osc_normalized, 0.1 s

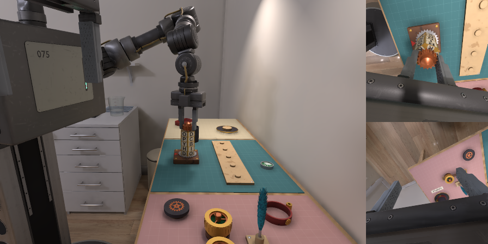R 420 -319 1125, 0 0 -100, 0 100 0, 110. L 451 177 928, 0 0 -100, 99 -13 0, 35. Base. Camera 609 -506 1138, -24 93 -27, 97 25 1

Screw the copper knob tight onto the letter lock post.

[0.000, 0.000, 0.000, 0.000, 0.000, 0.000, -1.00, 0.000, 0.000, 0.000, 0.000, 0.000, -0.321, 0.56, 0.000, 0.000, 0.000]
